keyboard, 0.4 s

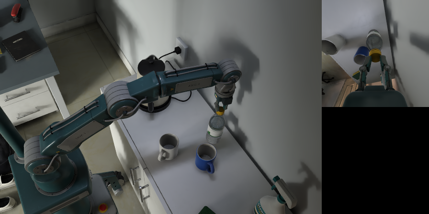R 225 943 697, 4 100 1, 97 -4 24, 21. Base. Camera 1171, 0 80 60, 100 0 0

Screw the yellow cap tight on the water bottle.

> a7 r29 s2 i1 l3 z26
